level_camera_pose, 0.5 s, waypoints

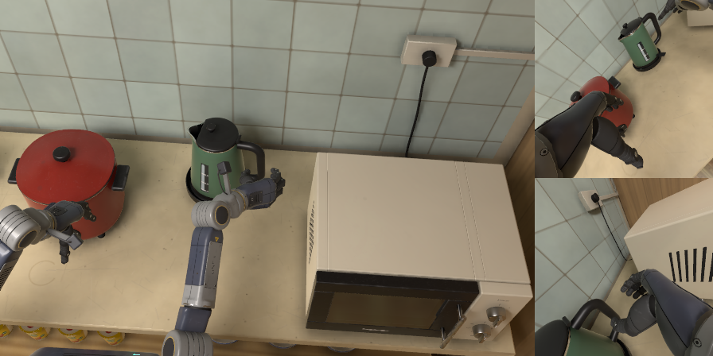R 27 1193 897, -1 49 87, 100 0 0, 51, tips 15 14 124, 21 80 125, 4 80 125, -13 81 122, -28 83 109. L -388 1164 681, 1 100 0, -32 0 -95, 96, tips 15 12 123, 21 -106 124, 4 -106 125, -13 -107 122, -28 -104 102. Camera 1380, 3 80 59, 100 -4 0
R507798474499549587600500500051t500500500i500500500m500500500r500500500l500500500 L403791420501600500468500405096t500500500i500500500m500500500r500500500l500500500

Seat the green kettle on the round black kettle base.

R507791465500549587600500500051l500501500
